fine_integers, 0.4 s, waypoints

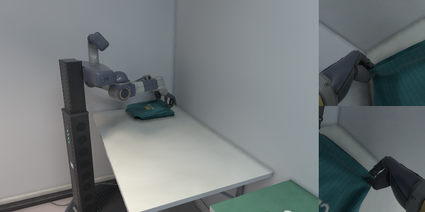R 693 18 894, 3 0 -100, 99 -15 3, 3, tips 19 33 124, 21 51 126, 5 50 125, -12 47 122, -28 88 110. L 754 234 893, 3 -1 -100, -99 15 -3, 3, tips 9 -34 124, 22 -50 125, 1 -53 127, -13 -47 122, -28 -49 109. Base. Camera -555 -1341 1524, 61 73 -32, 77 -64 1
69320,1797,89364,23644,20403,295,255,1903,3308,12404,2080,5098,12584,523,5029,12459,-1229,4708,12185,-2779,8793,10964,75351,23436,89284,-20433,23651,-336,270,913,-3365,12428,2204,-4963,12542,92,-5307,12682,-1293,-4733,12159,-2798,-4892,10949,0,0,0

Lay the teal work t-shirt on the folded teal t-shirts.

71204,1293,87931,23562,20509,275,0,1868,6626,10867,1907,3002,11615,507,4197,12008,-1228,4698,12179,-2764,8879,10967,77334,22872,87868,-20548,23593,-304,0,1901,-7052,10705,1842,-3067,11610,487,-3977,11985,-1269,-4652,12119,-2789,-4889,10949,16,7,-1
